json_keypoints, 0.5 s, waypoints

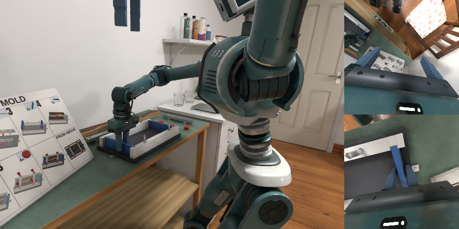R 442 -84 879, 1 1 -100, 49 87 1, 24. L 332 252 1308, 0 0 -100, 0 100 0, 110. Base. Camera 223 721 1262, 3 -96 -28, -100 -4 4
{"right": {"points": [440.7, -85.0, 999.1, 430.7, -103.2, 878.8, 452.7, -64.6, 879.4]}, "left": {"points": [331.7, 251.8, 1428.5, 331.7, 316.8, 1308.4, 331.8, 186.8, 1308.5]}, "base": [0.0, 0.0, 0.000]}

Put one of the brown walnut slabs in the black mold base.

{"right": {"points": [444.3, -89.7, 1034.2, 433.9, -107.5, 913.9, 457.1, -69.7, 914.5]}}
